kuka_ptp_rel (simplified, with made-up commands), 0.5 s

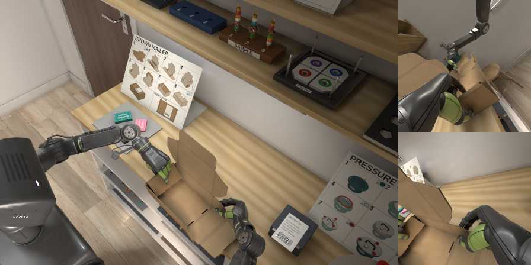R joints 23 34 -16 91 80 -62 27, 515 -156 848, -16 82 -55, 98 10 -14, 16, tips 15 31 124, 24 62 126, 6 62 126, -10 40 66, -21 39 60. L joints 40 40 -44 95 102 -63 -64, 451 81 844, 8 -37 -93, 3 93 -37, 24, tips 15 -18 124, 16 -68 125, 7 -46 61, -10 -43 58, -22 -41 53. Torso joints 378. Base. Camera 73 -474 1876, 47 46 -75, 70 -72 0

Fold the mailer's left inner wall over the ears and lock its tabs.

R: GRIP(0.0)
R: SET_thumb({thumb_x 0.1, thumb_y 7.5, thumb_z 0.3})
R: SET_index({index_x 0.1, index_y -10.5, index_z 0.3})
R: SET_middle({middle_x 0.1, middle_y -10.6, middle_z 0.1})
L: GRIP(9.4)
